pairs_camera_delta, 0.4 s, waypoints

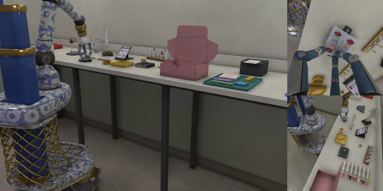R -400 -275 1922, 11 90 43, 60 -40 69, 19, tips 0 -36 147, 7 4 147, -7 4 147. Base. Camera 1153, -1 -95 -30

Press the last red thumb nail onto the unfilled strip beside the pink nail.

position x=+2 y=+0 z=+2 grip=-1 thumb thumb_x=+0 thumb_y=+0 thumb_z=+0 index index_x=-1 index_y=+0 index_z=+0 middle middle_x=+0 middle_y=+0 middle_z=+0
